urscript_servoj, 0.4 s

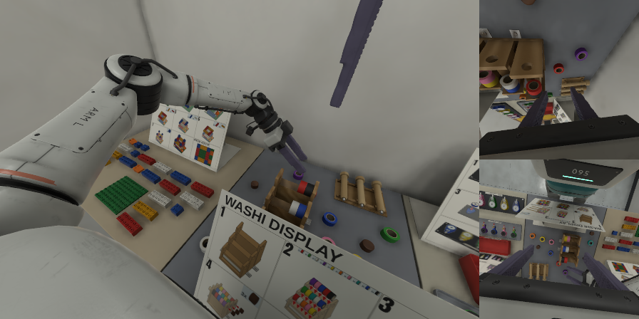R joints 154 7 -116 70 -27 102 -126, 371 -28 454, 0 0 -100, 0 100 0, 128. L joints 107 29 -127 68 -20 47 105, 614 72 155, 15 -68 -72, 98 18 3, 58. Torso joints 384. Base. Camera 143 44 514, 67 39 -63, 51 -86 0
servoj([2.6807, 0.1146, -2.0294, 1.2163, -0.4721, 1.7820, -2.1907]) # right
rq_move(0) # right
servoj([1.8727, 0.5015, -2.2120, 1.1919, -0.3432, 0.8266, 1.8408]) # left
rq_move(140) # left
set_torso([0.384])
set_base([0.000, 0.000, 0.0000])

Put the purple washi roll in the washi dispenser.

servoj([1.6477, 0.3549, -2.1874, 0.8391, -0.2940, 0.7617, 1.8713]) # left
set_base([0.000, 0.000, 0.0002])
